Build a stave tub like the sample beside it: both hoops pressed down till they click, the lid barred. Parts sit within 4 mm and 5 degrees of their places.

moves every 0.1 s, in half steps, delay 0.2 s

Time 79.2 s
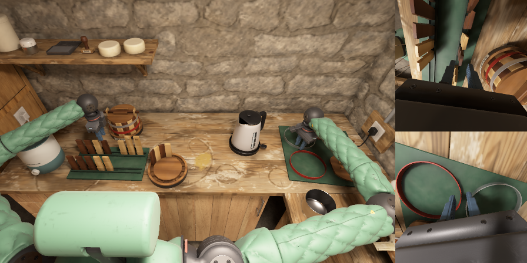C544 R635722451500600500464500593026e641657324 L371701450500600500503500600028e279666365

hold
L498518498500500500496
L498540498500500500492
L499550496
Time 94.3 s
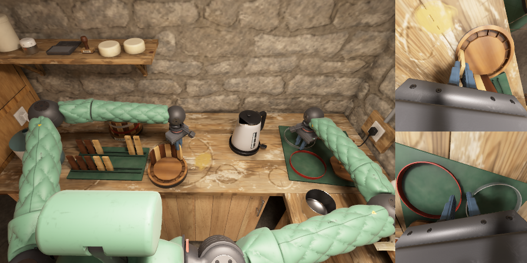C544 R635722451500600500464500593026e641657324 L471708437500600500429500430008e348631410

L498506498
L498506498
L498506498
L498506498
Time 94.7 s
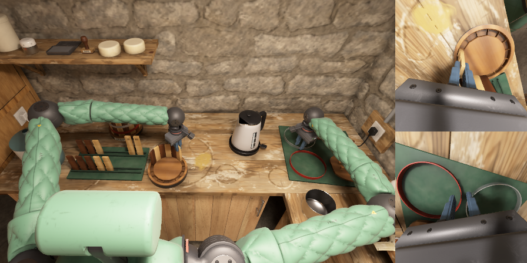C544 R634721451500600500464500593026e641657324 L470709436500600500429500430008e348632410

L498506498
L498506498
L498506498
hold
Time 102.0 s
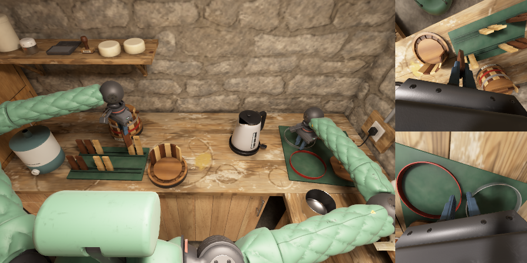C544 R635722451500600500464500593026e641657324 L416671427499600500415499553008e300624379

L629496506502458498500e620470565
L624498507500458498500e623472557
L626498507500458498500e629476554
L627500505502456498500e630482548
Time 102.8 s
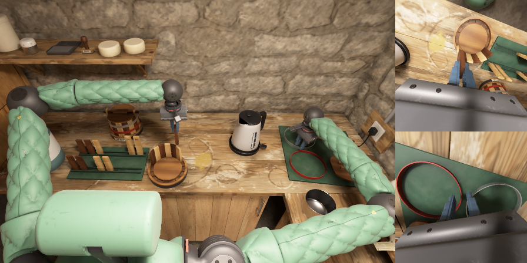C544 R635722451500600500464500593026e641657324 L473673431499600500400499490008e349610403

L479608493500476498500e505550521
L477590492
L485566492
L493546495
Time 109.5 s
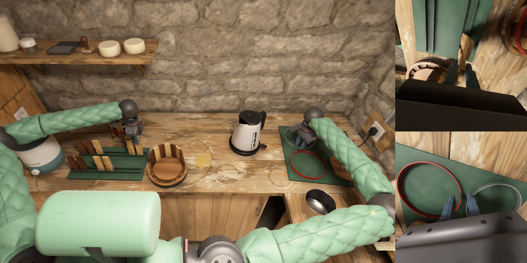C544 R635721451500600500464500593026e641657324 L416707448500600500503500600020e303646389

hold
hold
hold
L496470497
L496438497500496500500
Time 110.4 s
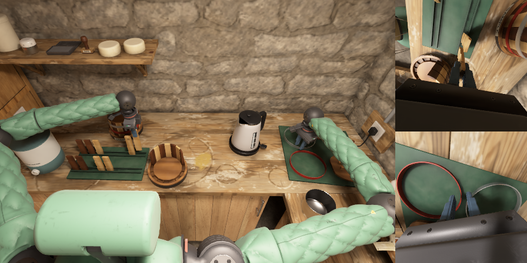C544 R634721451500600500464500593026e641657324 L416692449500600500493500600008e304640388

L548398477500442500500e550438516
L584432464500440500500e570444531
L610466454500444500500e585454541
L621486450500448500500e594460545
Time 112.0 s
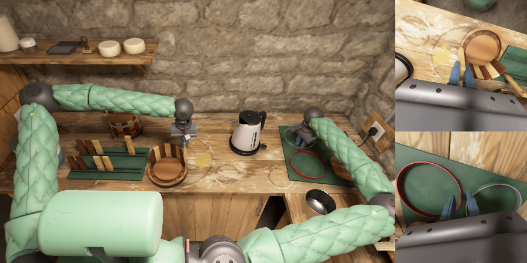C544 R635721451500600500464500593026e641657324 L480687422500600500400500501008e356608404

L494528497
L496512497
L496504497
hold
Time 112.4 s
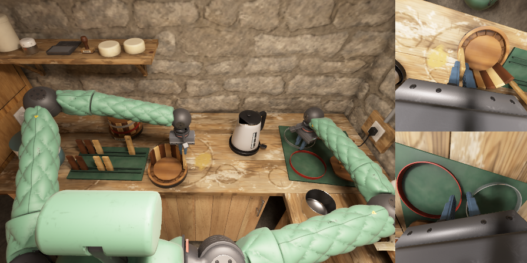C544 R635721451500600500464500593026e641657324 L478700422500600500400500500008e355614406

hold
hold
hold
L494498497
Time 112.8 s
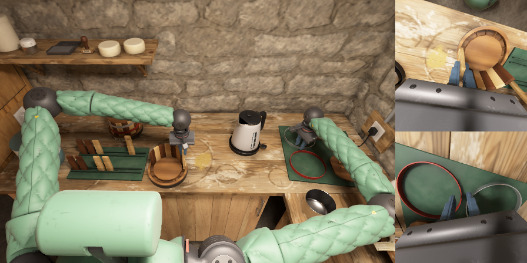C544 R634721451500600500464500593026e641657324 L478700422500600500400500500008e355615407

L492500499
L490502498
L490502498
L492504499
L496506497
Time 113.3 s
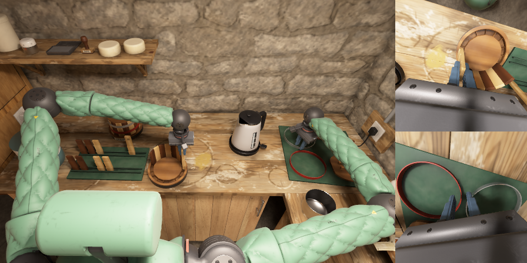C544 R635721451500600500464500593026e641657324 L477701422500600500400500500008e354615407

L498506498
L498506498
L498506498
L498506498
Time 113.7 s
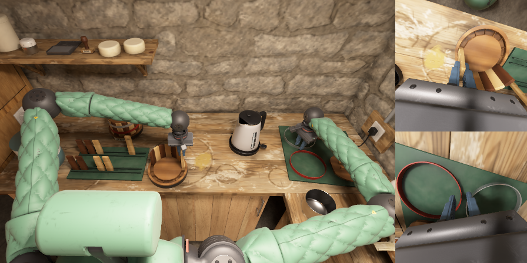C544 R635721451500600500464500593026e641657324 L476703422500600500400500500008e354616407

L498506498
L498506498
hold
hold
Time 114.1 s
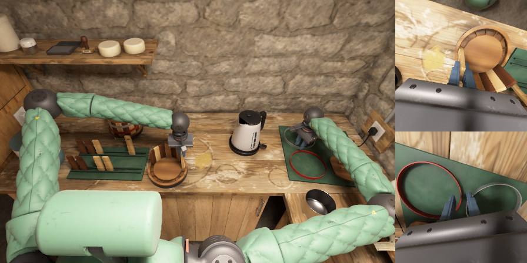C544 R635721451500600500464500593026e641657324 L476705422500600500400500500008e354617407

hold
L498498498500500500514
hold
hold
hold
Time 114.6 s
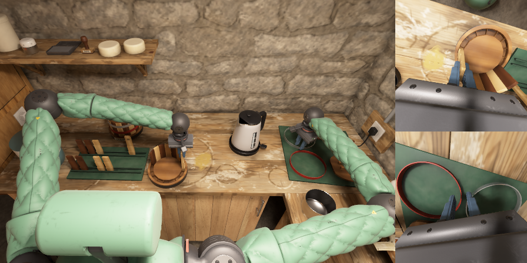C544 R635721451500600500464500593026e641657324 L476705422500600500400500500008e354617408

hold
hold
hold
hold
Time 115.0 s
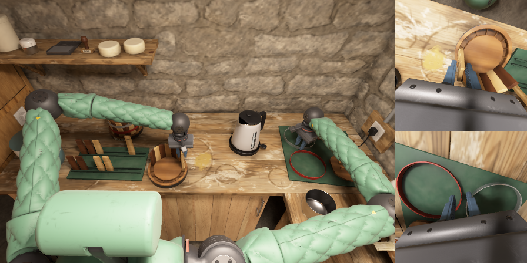C544 R635721451500600500464500593026e641657324 L476706422500600500400500500022e354618408

L496492497
L496468497e510488498
L494438497500502500500e505476491
L482408497500518500500e486474486
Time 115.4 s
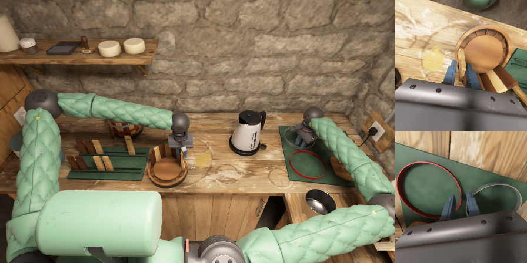C544 R635721451500600500464500593026e641657324 L476705422500600500400500500022e354617408

L458396498500534500500e463480480
L417420499500542500500e427496473
L381458500500546500500e398520468
L364484501500544500500e386536464
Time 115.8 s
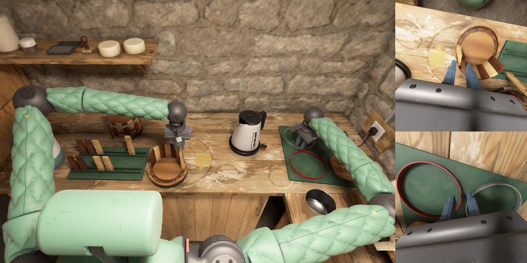C544 R635721451500600500464500593026e641657324 L472688422500600500401500513022e348610403

L360494503500542500503e385536456
L362500501500540502500
L363498499500540502500
L363498499500540502500e396548440
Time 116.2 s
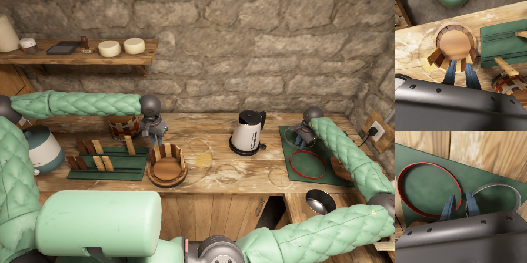C544 R634721451500600500464500593026e641657324 L445683422501600500410500544024e322615392

L365498499500540502500e403540433
L365500499500540500500e410540427
L362498501500540500500e415544424
L360498501500540502500e419546421
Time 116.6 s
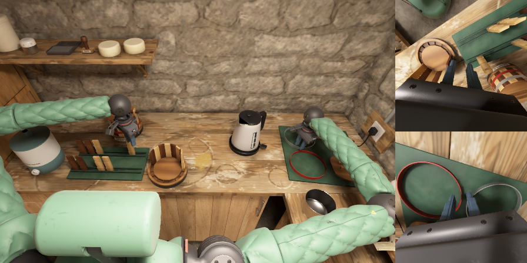C544 R635721451500600500464500593026e641657324 L415683422500600500428500569025e297624376

L360498501500542502500e426544418
L366500502500540502500e437540422
L362500501500540502503e440542418
L366504500500542500500e449542421
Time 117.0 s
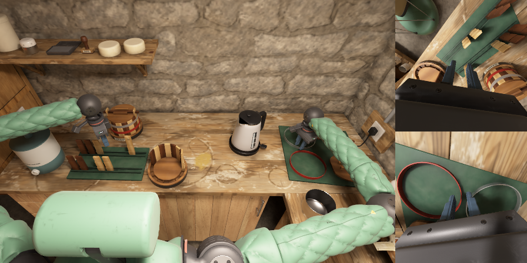C544 R634721451500600500464500593026e641657324 L386683423500600500452500588025e278633357

L370514500500544500500e455544424
L397546500500544502500e468542445
L429574501500542502500
L467574501500528500500
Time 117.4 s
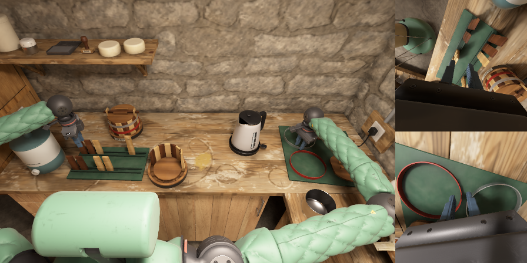C544 R634721451500600500464500593026e641657324 L357684423501600500482500598028e265643336

L488558498
L498534498
L501514496
L498504498502500500500
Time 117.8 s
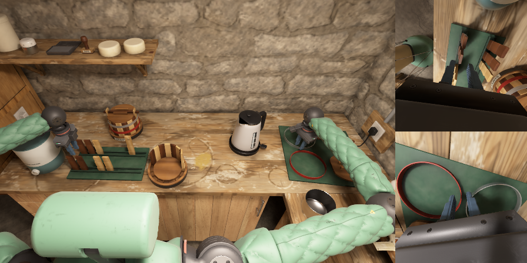C544 R634721451500600500464500593026e641657325 L347698423501600499503501600028e261650330

hold
hold
L498498498
hold
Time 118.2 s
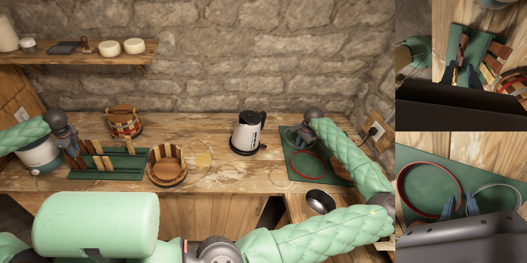C544 R634721451500600500464500593026e641657324 L347701423500600500503500600028e261651330

hold
hold
L499518496500500500496
L499540496500500500492
L498548498e504508513
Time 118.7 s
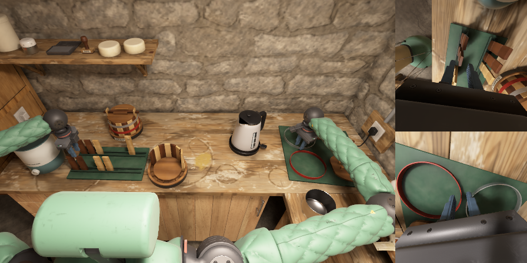C544 R634721451500600500464500593026e641657324 L347701423500600500503500600028e261651330

L496544497e506502513
L498532498e504508513
L498520498e504510513
L498508498e506500513
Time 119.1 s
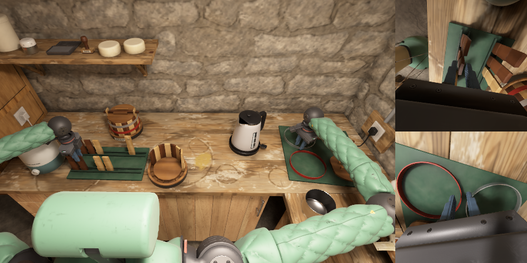C544 R634721451500600500464500593026e641657324 L347712423500600500503500600020e261653330

Le504500511
L498498498
L498498498500500500480
hold
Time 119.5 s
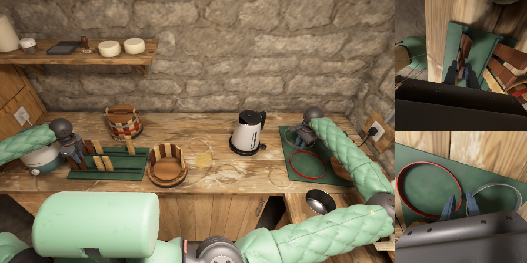C544 R634722451500600500464500593026e641657324 L348714423500600500503500600020e261654330

hold
hold
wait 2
L496472497
L498440498500498500500
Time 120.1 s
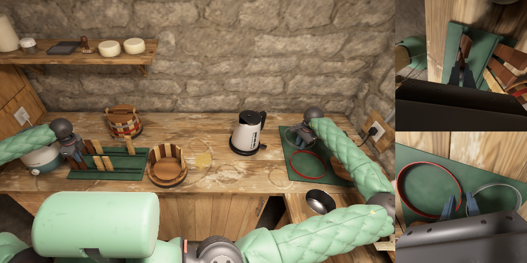C544 R634721451500600500464500593026e641657324 L348714423500600500503500600008e261654330

L500408498500490500500
L509386497500480500500e511462518
L533382495500470500500e521450536
L564396492500466500500e528450553
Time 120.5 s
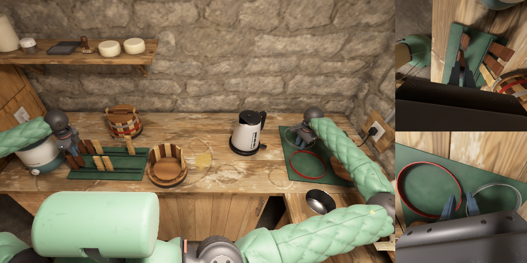C544 R634721451500600500464500593026e641657324 L348700423500600500498500600008e261652330

L593432488500468500500e540452571
L615466487498470500500e548454584
L628486485500470500500e556458594
L628496485500472498500e562464595
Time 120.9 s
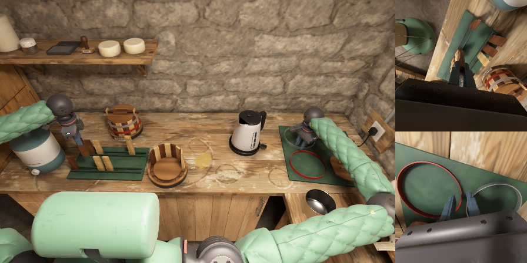C544 R635722451500600500464500593026e641657325 L364681422499600500474500597008e266641339

L624498485500474498500e569464593
L628498483500474498500e578460595
L626498483500474498500e587464594
L628496485500474498500e593464593
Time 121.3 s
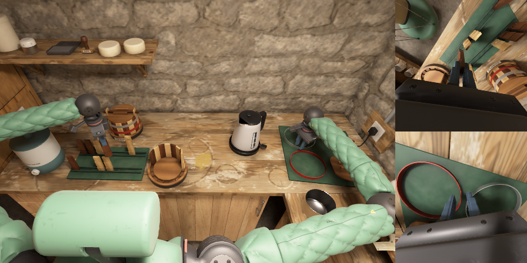C544 R634721451500600500464500593026e641657324 L392680419499600500454500589008e279632358

L630496486500472498500e601462590
L628498485500472498500e606464585
L628498485500474498500e615468582
L623498487500474498500e616466572
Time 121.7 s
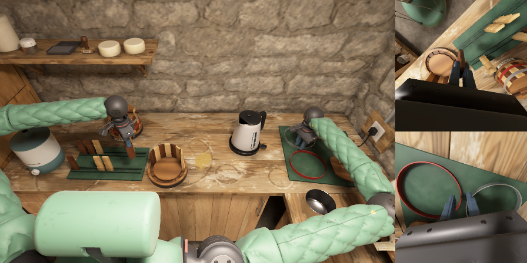C544 R635722451500600500464500593026e641657324 L421680417499600500437500578008e297622376

L624498485500474498500
L628498485500474498500
L628502485500472500500e633478559
L625512487500470500500e634480551
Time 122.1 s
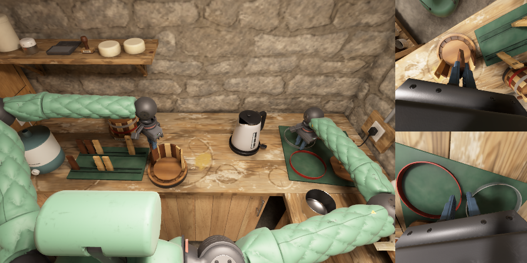C544 R635721451500600500464500593026e641657324 L449680414500600500423500564008e321614391

L607542490502466498500e619496545
L578572494502468498500e595518541
L536584500500480498500
L504582503500492498500
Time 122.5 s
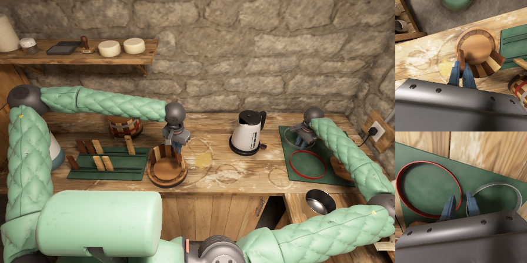C544 R635722451500600500464500593026e641657324 L472685412499600500411499546008e348609402

L487566504
L488548502
L492528499e511518510
L496514497
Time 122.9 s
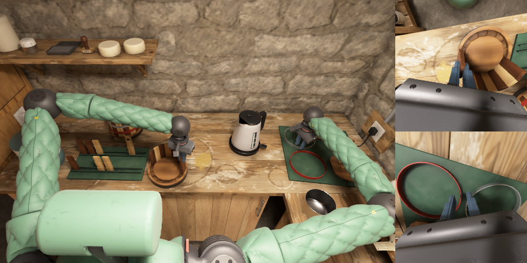C544 R634721452500600500464500593026e641657324 L477702413500600500407500538008e354617407

hold
hold
hold
hold
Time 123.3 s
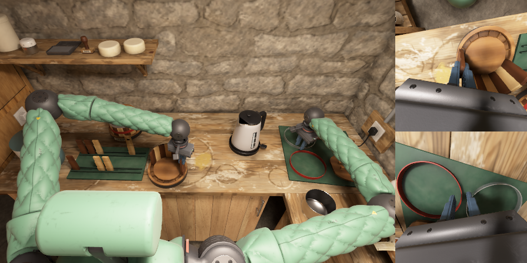C544 R635722451500600500464500593026e641657324 L476707413500600500408500538008e354618408

hold
L496498499
L494500501
L492502501
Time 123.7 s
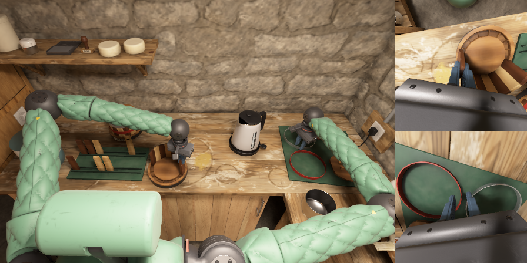C544 R634721451500600500464500593026e641657324 L476707414500600500408500538008e354618408

L492502501
L494502501
L496504499
L496506497
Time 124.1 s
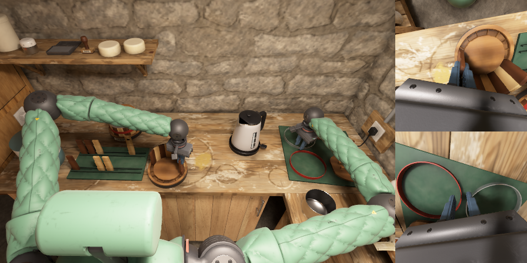C544 R635721451500600500464500593026e641657324 L475708414500600500408500538008e353619408

L499506496
L498506498
L498506498
L498506498
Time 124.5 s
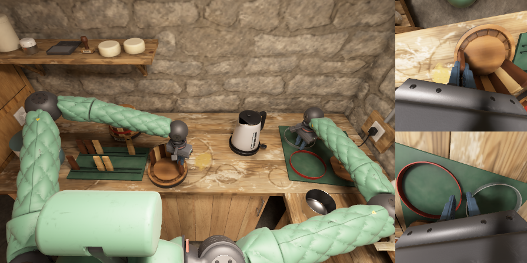C544 R635721451500600500464500593026e641657324 L475710414500600500408500538008e353620408

L498506498
L498504498
hold
hold
